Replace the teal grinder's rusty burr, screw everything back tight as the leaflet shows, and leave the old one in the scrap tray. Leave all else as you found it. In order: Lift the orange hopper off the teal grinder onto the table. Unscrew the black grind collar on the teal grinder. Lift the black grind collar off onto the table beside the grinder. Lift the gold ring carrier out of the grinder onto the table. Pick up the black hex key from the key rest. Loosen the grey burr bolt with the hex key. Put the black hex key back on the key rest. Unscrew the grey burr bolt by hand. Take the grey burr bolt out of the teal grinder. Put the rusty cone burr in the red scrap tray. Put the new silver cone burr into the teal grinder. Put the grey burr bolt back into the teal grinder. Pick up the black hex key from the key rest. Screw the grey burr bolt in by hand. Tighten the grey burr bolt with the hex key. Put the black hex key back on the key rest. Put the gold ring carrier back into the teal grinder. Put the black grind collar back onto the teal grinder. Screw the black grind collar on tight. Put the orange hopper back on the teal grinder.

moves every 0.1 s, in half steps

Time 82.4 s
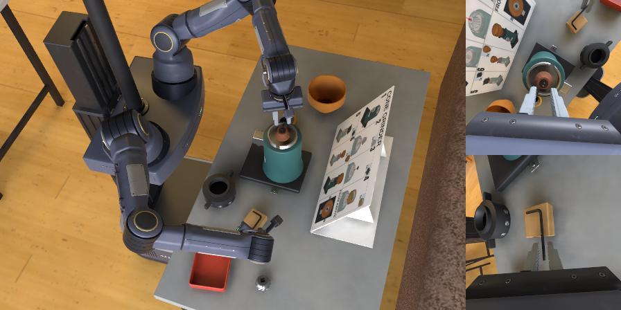C557 R478872416483582554572548450015e415795387 L508811476500600500400500492026e494758553

L497540503499502502500e513524503
L497538503e513524503
L497534503e512520502
L500520503
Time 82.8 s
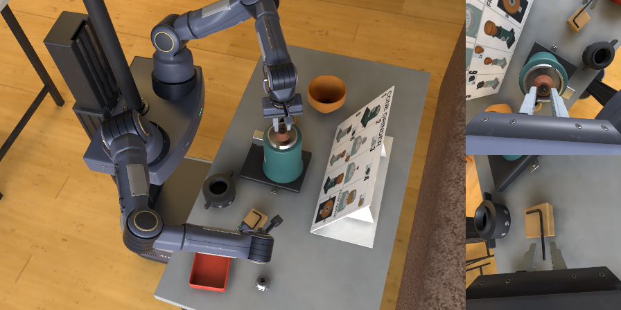C557 R478872416483582554572548450024e415795387 L508819476499600500400499493026e496762554

L500512503500500500474
R500490497
R502478491
R507458482 L497498503
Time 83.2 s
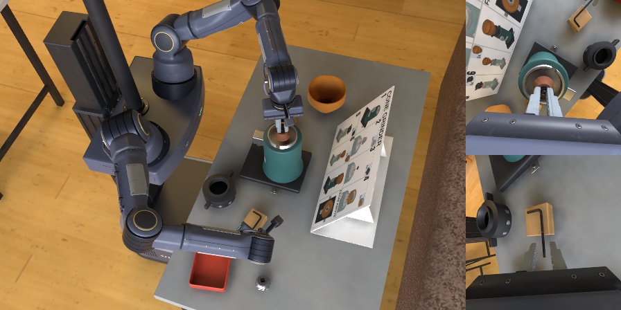C557 R478869414483582554572548450024e415794387 L508820476499600500400499493009e497762554

R509444476500502500516
R513438475498506499500
R515438479497510495500
R519444493495520491500
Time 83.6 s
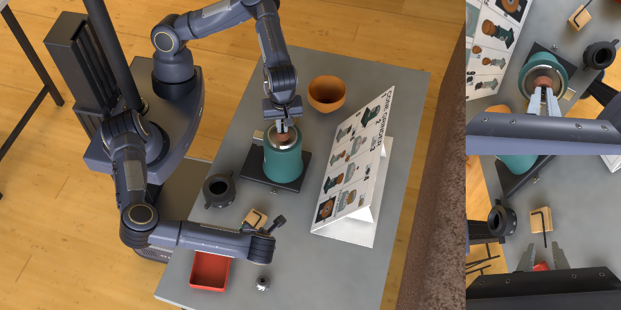C557 R481859409486583554570547447031e414788388 L508820476499600500400499493009e497762554

R523452504492530488500
R524456509492534485500
R525456511490534484500 L500498503500492497500
R525458511490534484500 L500498503500458497500
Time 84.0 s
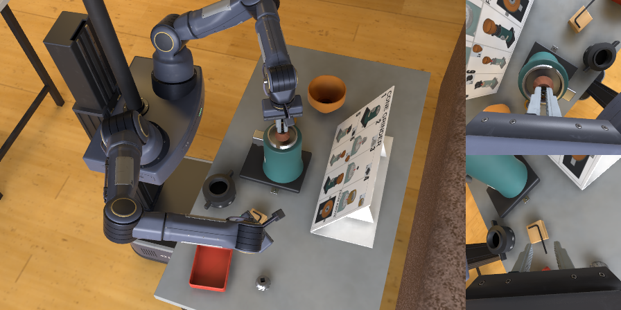C557 R487849410508587548559535427040e407779388 L508820476500600500401500488009e497762554

R527458512490534484500 L500498503498422499500
R525458511490536484500 L500498503500400500500
R525456511490536484500 L500498503500396500500
R523456506490536484500 L500498503501396498500
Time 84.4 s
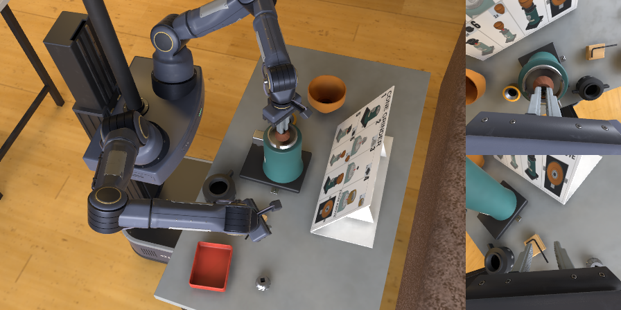C557 R492840412529588537542523412040e400769390 L508820476499600500430499429009e494758554

R525456508490534484500 L500498503501396498500
R525456508490534484500e483438530 L500498503501396498500e488484495
R524456509490534484500e489434535 L500498503500398497500
R522454508491536482500e492432540 L500498503500396497500
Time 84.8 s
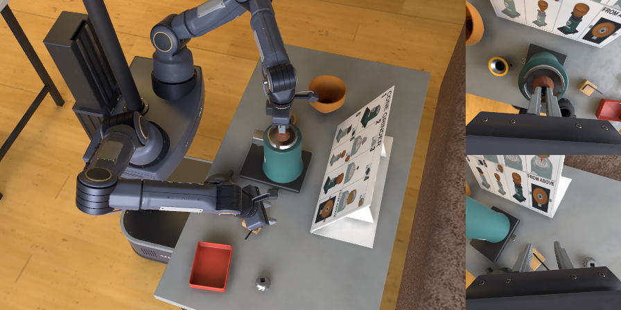C557 R497832413546586521521513403040e396757396 L508820476500600500496500400009e492755553

R520454507491536482500 L500498503500394500500
R522456505490534484500 L500498503500396500500
R523456506489534485500 L500498503500396500500
R520456507489536485500 L500498503501398498500
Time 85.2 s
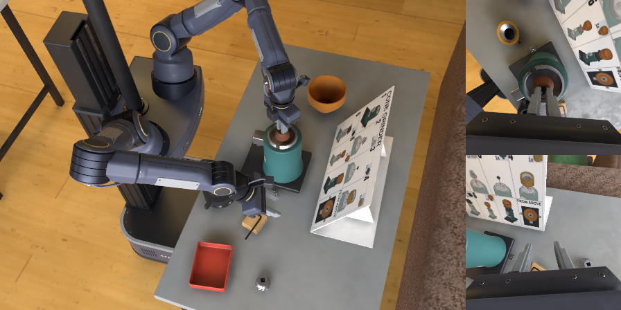C557 R502823414559581502497505400040e397742407 L508820476500600500565500424009e489750552

R519454508490536484500 L500498503501398498500
R518454507490534484500 L500498503501398498500
R517456504492532485500 L500498503498402499500
R513466503493524489500 L500498503498438499500
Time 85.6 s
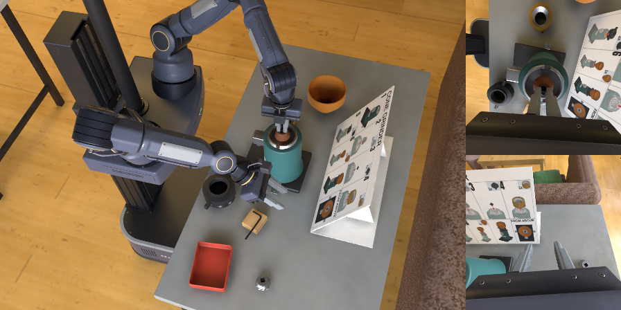C557 R506814415565574483474500403040e401730421 L508820477500600500598500482009e485746550

R507478504496516492500 L500498503501474498500
R503490503
hold
R499498502500502500500
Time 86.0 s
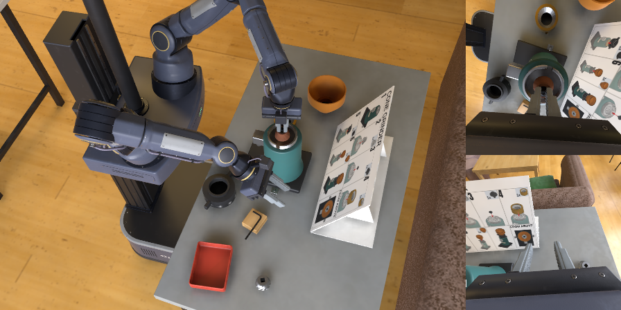C557 R507813415566572479470500405040e402728424 L508820477500600501599500487009e484745549

hold
hold
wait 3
R499498504
hold
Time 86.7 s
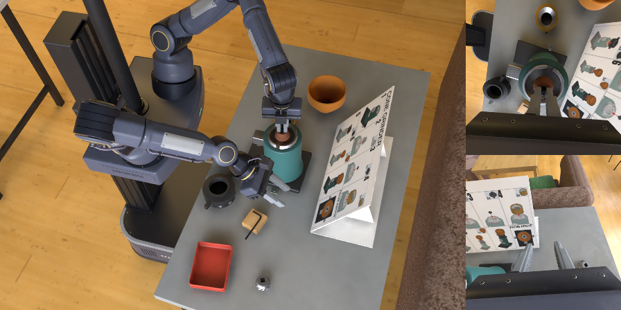C557 R507812415566572479469500405040e402728424 L508820477500600501599500487009e484745549

hold
hold
L500498503498502499511
hold
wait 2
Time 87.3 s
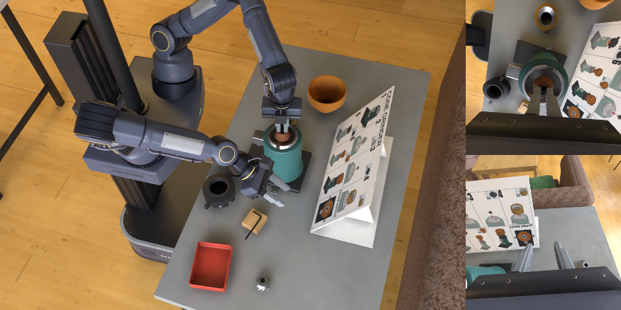C557 R507813415566572479469500405040e402728424 L508820477500600500599500487017e484745550

hold
hold
L497498500500524500500
L497498500500566500500
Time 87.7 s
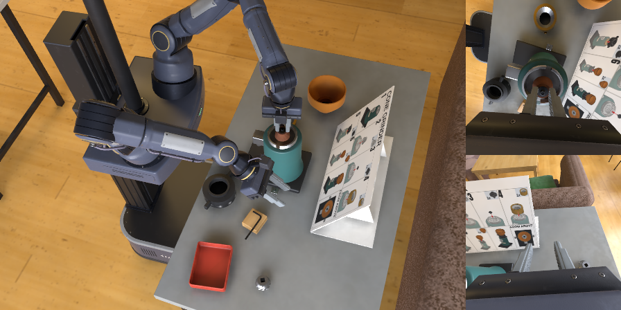C557 R507813415566572479469500405040e402728424 L509820477500600500599500485020e485745550

L499498502500600500500e521526509
L497498503500612500500
L497498503500612500500
L499498502500610500500
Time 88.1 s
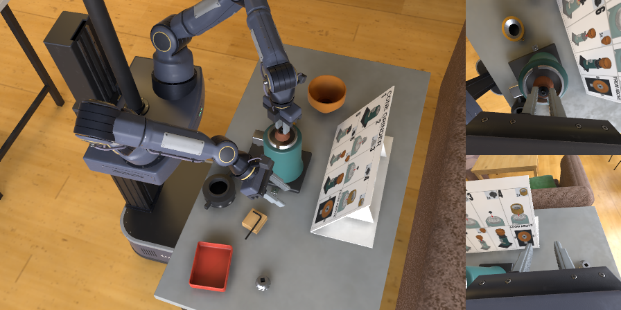C557 R507813415566572479469500405040e402729424 L508820477500600500560500420020e488750552

L499498502500612500500
L499498502500612500500
L499498502500612500500
L497500503500614500500
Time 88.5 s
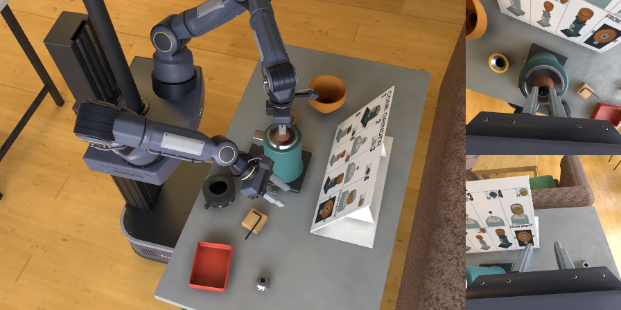C557 R507813415566572479469500405040e402729424 L508820476500600500484500401020e492754553

L497500503500610500500
L499500502500610500500e519528505
L499498502500610500500
L499500502500612500500
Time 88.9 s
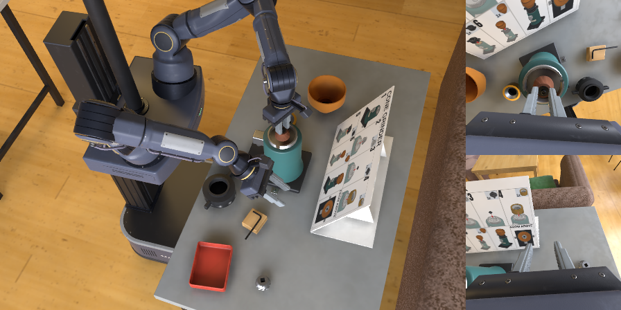C557 R507812415566572479469500405040e402728424 L508820476500600500419500441020e495759554

L499498502500612500500
L497498503500612500500
L499498502500612500500
L497500503499612502500
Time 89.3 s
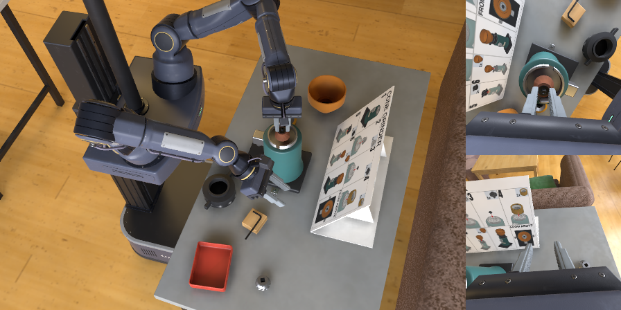C557 R507813415566572479469500405040e402728424 L508820477500600500401500517020e497763554

L499500502500612500500e511528499
L499498502500614500500
L499498502500612500500
L499498502500610500500
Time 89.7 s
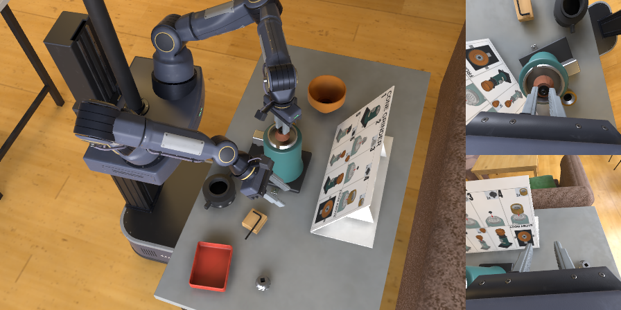C557 R507813415566572479469500405040e402729424 L508820476500600500436500577020e499768554

L497500503500610500500
L497500503500614500500
L499498502500610500500
L497500500500610500500e508522494
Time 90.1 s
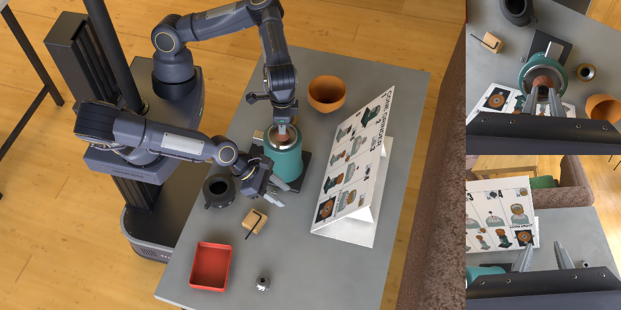C557 R507813415566572479469500405040e402729424 L508820477500600500519500598020e500771554

L499500502500610500500
L497502503501612498500
L499500502501590498500
L499500502500544500500
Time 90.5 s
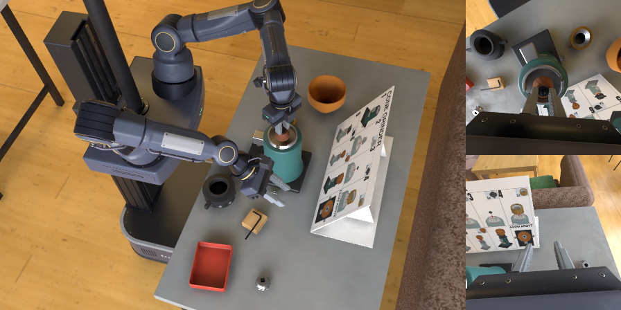C557 R507813415566572479469500405040e402728424 L508820476500600500580500559020e501774553

hold
hold
L497498503500500500480
hold
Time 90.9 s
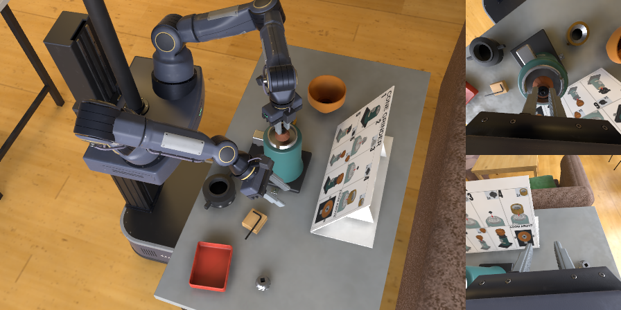C557 R507813415566572479469500405040e402728424 L508820477500600500584500555020e501774553

hold
L499498502
hold
hold
L500498503500474500500
